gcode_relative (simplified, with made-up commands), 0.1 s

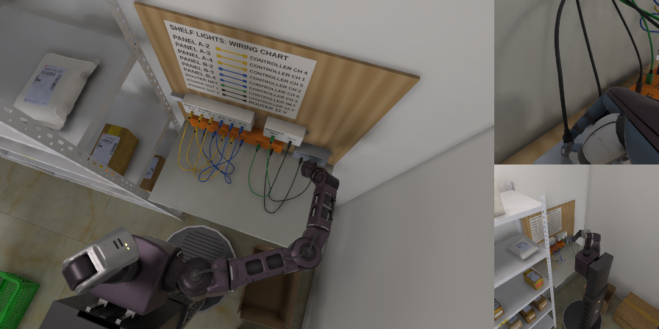R 590 -424 948, 72 -28 -64, -8 88 -47, 1, tips 12 29 104, 13 47 106, 6 38 53, -9 36 47, -18 35 43. Base. Camera 169 -266 1977, 31 10 -94, 33 -95 1

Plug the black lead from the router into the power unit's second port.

G91 G1 X1.9 Y-0.2 Z0.2 A-0.1 B0.4 C0.7 S0.0
